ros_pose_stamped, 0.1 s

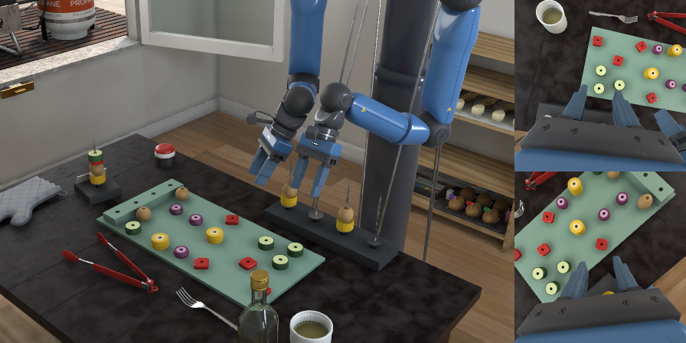R 422 -107 146, 39 -25 -89, -54 -84 0, 47. L 460 70 194, 46 0 -89, 0 -100 0, 47. Base. Camera 1609 834 993, -69 -54 -48, -63 77 2
right_pose: {position: {x: 0.4225, y: -0.1073, z: 0.1461}, orientation: {x: 0.932, y: -0.272, z: 0.229, w: 0.068}}
right_gripper: {position: 0.0469}
left_pose: {position: {x: 0.4599, y: 0.0704, z: 0.1939}, orientation: {x: -0.971, y: 0.000, z: -0.238, w: 0.001}}
left_gripper: {position: 0.0467}
base: {forward: 0.0000, left: 0.0000, turn_left: 0.000}

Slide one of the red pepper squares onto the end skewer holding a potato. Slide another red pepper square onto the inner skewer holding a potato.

right_pose: {position: {x: 0.4471, y: -0.1240, z: 0.1368}, orientation: {x: 0.913, y: -0.329, z: 0.229, w: 0.081}}
left_pose: {position: {x: 0.5080, y: 0.0482, z: 0.1845}, orientation: {x: -0.970, y: 0.022, z: -0.242, w: -0.003}}
base: {forward: -0.0001, left: 0.0000, turn_left: 0.000}
